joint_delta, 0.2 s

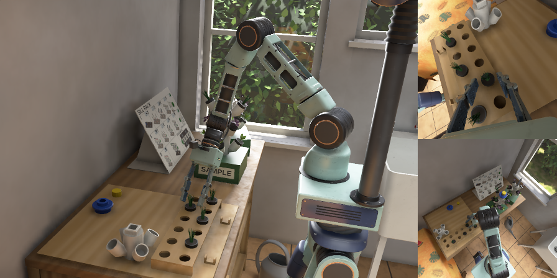R joints 18 43 -7 119 63 45 -156, 443 -14 79, 14 55 -82, 97 -26 0, 54. Torso joints 439. Base. Camera 128 1213 790, 20 -91 -36, -97 -23 5

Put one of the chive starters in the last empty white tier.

R500512509499513488491500 B500500500
